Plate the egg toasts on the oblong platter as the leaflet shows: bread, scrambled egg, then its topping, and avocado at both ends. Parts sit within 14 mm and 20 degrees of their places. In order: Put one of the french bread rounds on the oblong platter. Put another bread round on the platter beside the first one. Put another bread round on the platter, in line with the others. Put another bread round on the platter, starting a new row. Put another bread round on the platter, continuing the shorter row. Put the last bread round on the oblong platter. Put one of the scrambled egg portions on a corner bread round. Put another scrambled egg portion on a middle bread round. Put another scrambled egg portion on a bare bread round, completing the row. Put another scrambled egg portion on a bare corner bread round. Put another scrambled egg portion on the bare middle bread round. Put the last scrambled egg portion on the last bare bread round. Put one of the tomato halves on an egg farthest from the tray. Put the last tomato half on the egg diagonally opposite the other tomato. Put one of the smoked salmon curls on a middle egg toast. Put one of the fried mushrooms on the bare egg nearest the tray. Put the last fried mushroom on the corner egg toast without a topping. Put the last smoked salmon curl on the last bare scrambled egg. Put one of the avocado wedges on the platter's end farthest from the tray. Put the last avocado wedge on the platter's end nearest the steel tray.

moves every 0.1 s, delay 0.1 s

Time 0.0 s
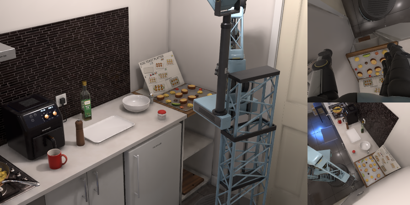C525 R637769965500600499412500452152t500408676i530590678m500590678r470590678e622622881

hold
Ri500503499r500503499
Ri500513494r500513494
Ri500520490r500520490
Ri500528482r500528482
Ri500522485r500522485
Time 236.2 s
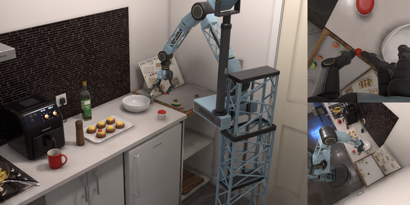C525 R518803948500600500400500506017t500478676i530614665m500518678r470613667e577644903

R456501465500496500500
R455502466500496501500e474506483
R454502467500495501500e474508484
R453502467500495501500
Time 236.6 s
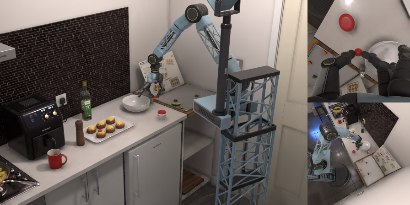C525 R500803934500600500400500500017t500478676i530614665m500518678r470613667e567646897

R454503469500496500500
R453504471500496500500
R451505472500495501500
R451506472500495501500
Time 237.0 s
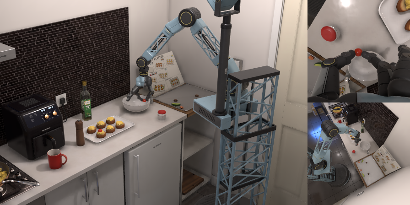C525 R480805921501600500400501493017t500478676i530614665m500518678r470613667e555651891

R451506474500496501500
R450506475500496501500
R450507476500496501500
R450508476500496500500
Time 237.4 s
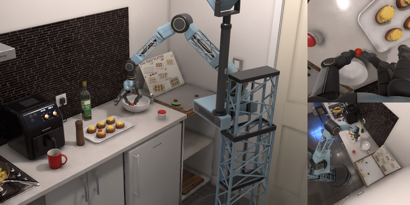C525 R459807910500600500401500487017t500478676i530614665m500518678r470613667e544659888

R450509477500497500500
R450511477500497501500
R454512480
R459513482500498501500
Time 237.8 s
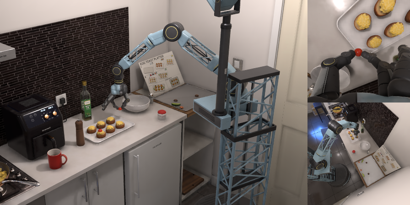C525 R438811901501600499402500482017t500478676i530614665m500518678r470613667e531672884

R467515486
R475517489
R485516494
R493513497
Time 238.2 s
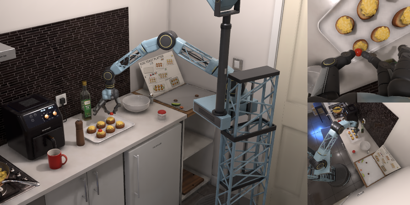C525 R425818895501600499402501481017t500478676i530614665m500518678r470613667e521684880

R498508500
hold
hold
R500499500
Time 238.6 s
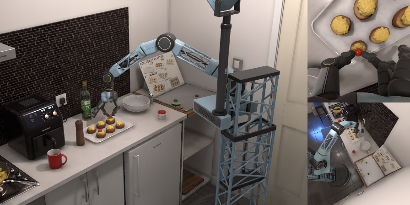C525 R424821895500600500402500481017t500478676i530614665m500518678r470613667e519688880

hold
R500501500
R500502500
R500504500
R499504500
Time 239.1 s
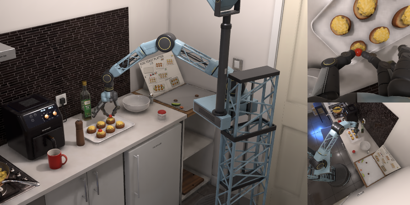C525 R424821895500600500402500481017t500478676i530614665m500518678r470613667e519688880

R500504500
R500503500
R500503500
R500503500
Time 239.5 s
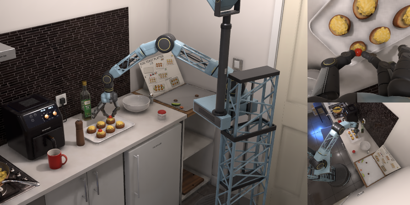C525 R424823895500600500402500481017t500478676i530614665m500518678r470613667e519689880

hold
hold
R500499500
hold
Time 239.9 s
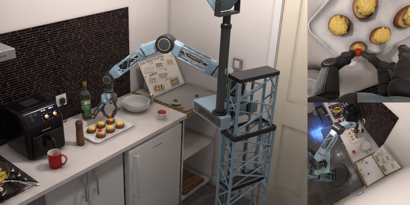C525 R424824895500600500402500481016t500478676i530614665m500518678r470613667e519690880

hold
R501500500
hold
hold
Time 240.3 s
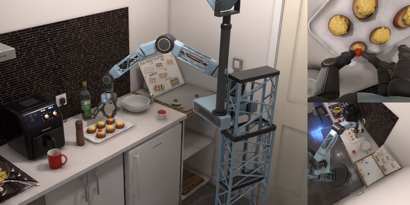C525 R424824895500600500402500481016t500478676i530614665m500518678r470613667e519690880

Rt500501499m500498499r500503498
R500500500500499500500t500501500m500499500r500501500
Rt500499500m500501500
Rt500499500m500501500
Rt500498500m500501500r500498501
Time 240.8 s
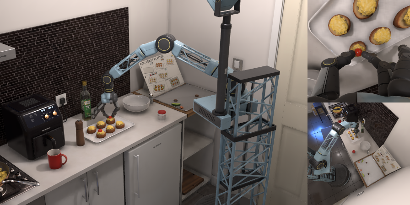C525 R424824895500600500402500480017t500477676i530614665m500518679r470613667e519690880

Rt500498500m500502500r500497502
Rt500494500m500505500r500498502
Ri500505496m500507500r500506496
Rt500497500i500508494m500505500r500511492
Ri500509493
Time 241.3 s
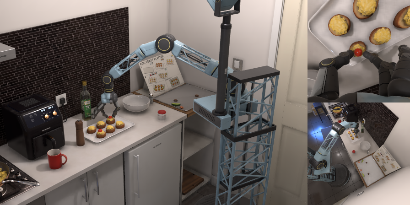C525 R424824895500600500402500480029t500472676i530616664m500524679r470614666e519690880

Rt500501500r500506495
R501495500t500498500i500504497m500502500r500505496
R501489500r500505496
R502481501
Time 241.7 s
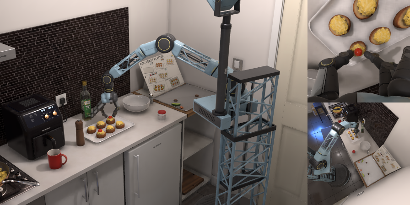C525 R424823895500600500402500480031t500472676i530624657m500526679r470622660e519689880

R504474502r500502498
R508470505r500502498
R513470506
R515474508r500503497
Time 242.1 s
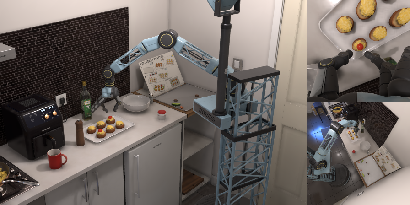C525 R426812896500600500402499480034t500470676i530625657m500527679r470622659e522683880

R516480508
R514487508500501499500
R512492506
R507495503r500504496
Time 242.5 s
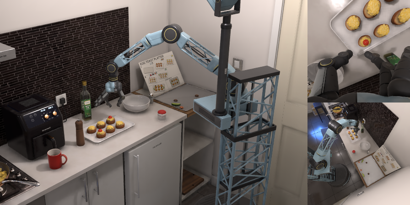C525 R432805899500600500402500481034t500470676i530625657m500527679r470622659e528674882

hold
hold
hold
Rt500499500m500502500
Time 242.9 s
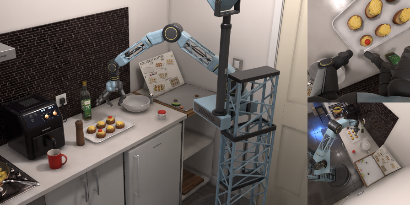C525 R433804900500600500402500481034t500470676i530625657m500527679r470622659e529673882

Rt500488504m500513503
Rt500466506m500534505
Rt500450503m500547502
Rt500449497m500546498
Rt500466494m500534494
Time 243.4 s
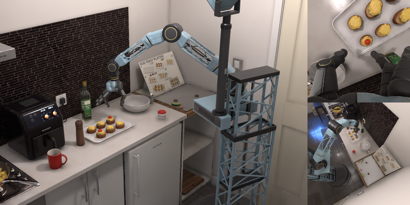C525 R433804900500600500402500481089t500444683i530625657m500556684r470622659e529673882

Rt500481494
Rt500489496
hold
R502499501t500499499m500498500r500503498
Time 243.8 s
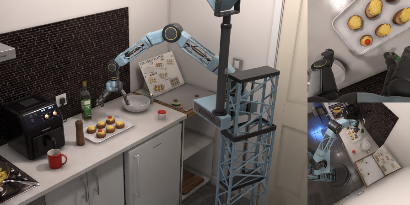C525 R433804900500600500402500481152t500411677i530625657m500589678r470622659e529673882

R507498504t500505500m500494500
R514496507t500509500m500491500
R521496511t500510500m500490500
R526495513500499500500t500510499m500490499
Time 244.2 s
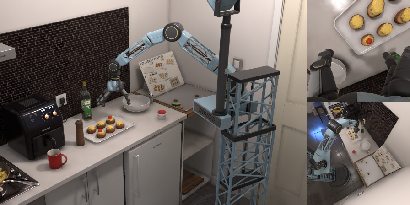C525 R436803901500600500402500481147t500413677i530625657m500584678r470624657e531671882

R531496516500498500500t500509500m500489500
R535495518500498500500t500507500m500489500
R539495520500497500500t500506500m500489500
R540495521500496500500t500506499m500489500
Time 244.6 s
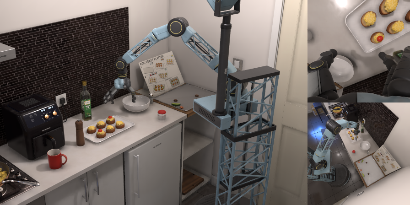C525 R448801907500600500402500479124t500424676i530625657m500570678r470625657e539663886

R541496521500495499500t500507499m500489500
R542496522500494499500t500508499m500488500
R542497522500493499500t500509500m500488500
R542497522500492499500t500509500m500488498
